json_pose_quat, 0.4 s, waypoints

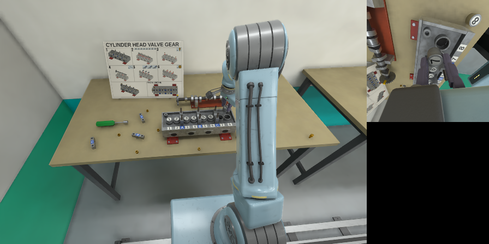R 561 -68 136, 0 0 -100, -91 -42 0, 27. Base. Camera 17 178 672, 64 -5 -76, -8 -100 0
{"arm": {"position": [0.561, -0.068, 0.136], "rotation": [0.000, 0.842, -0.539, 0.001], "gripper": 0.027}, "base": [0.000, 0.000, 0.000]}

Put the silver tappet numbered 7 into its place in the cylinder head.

{"arm": {"position": [0.549, -0.054, 0.138], "rotation": [0.001, 0.752, -0.659, 0.000], "gripper": 0.018}}
